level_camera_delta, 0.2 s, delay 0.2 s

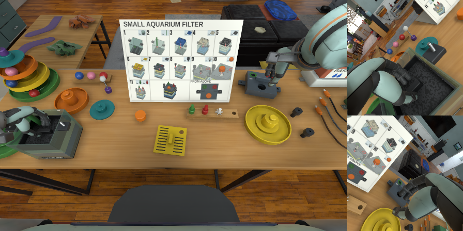R 268 312 324, 0 100 1, 26 -1 97, 24, tips 12 21 104, 20 57 105, 5 58 105. L -405 434 232, 2 100 -5, -5 -5 -100, 25, tips 13 -20 105, 20 -58 105, 6 -58 105. Base. Head 0 54. Camera 543, 0 84 54, 100 0 0

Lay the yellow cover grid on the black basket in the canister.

R501500499500500500501t500500500i500500500m500500500 L516445500501513500499t500500500i500500500m500500500 B500500500 E499500
